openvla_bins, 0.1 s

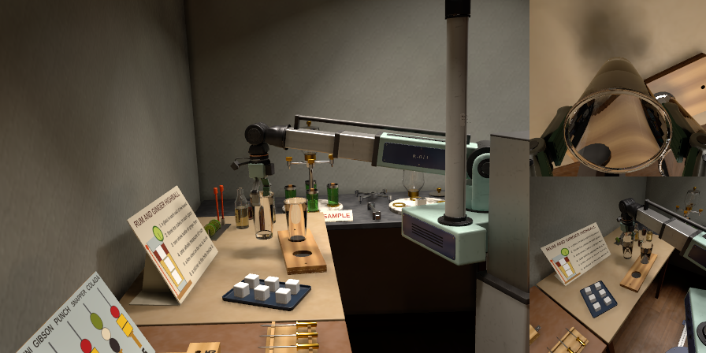R -9 82 1799, 6 98 20, 38 -20 90, 80. Base. Camera 614, -6 -98 -20

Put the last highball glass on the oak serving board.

141 130 116 128 128 128 183 128 128 128
